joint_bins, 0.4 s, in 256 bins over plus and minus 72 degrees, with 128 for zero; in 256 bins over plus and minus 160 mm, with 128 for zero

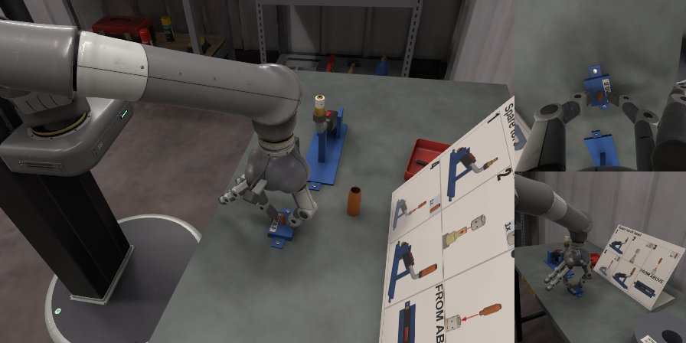R joints 60 56 69 99 -79 79 -155, 605 -139 42, 0 0 -100, -92 38 0, 22, tips 0 -23 176, 30 122 159, 0 22 178, -30 123 159. Torso joints 663. Camera 708 -630 629, -21 71 -68, 98 19 -9

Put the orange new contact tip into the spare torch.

128 128 128 128 128 128 128 18 128 133 129 128 128 129 128 124 128 128 128 128 128
